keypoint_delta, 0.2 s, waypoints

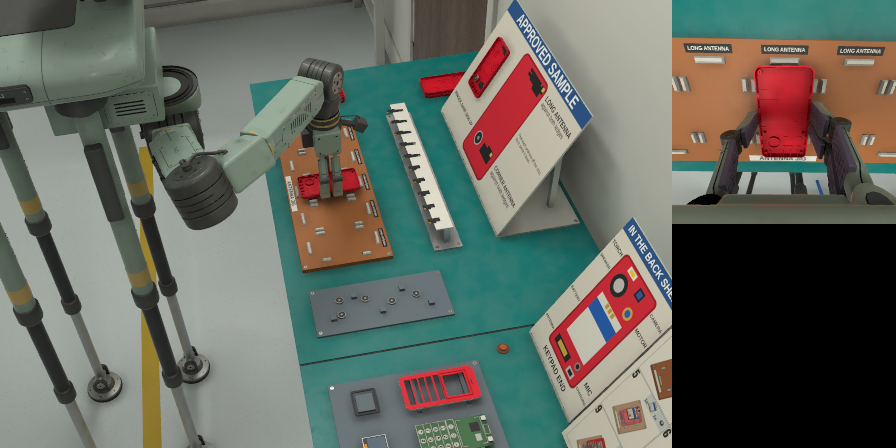R -78 1166 1336, 0 100 0, 18 0 -98, 64. Base. Camera 1203, -4 70 72, 100 5 0

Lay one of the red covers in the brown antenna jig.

R498505500504500492499500511 B500500500
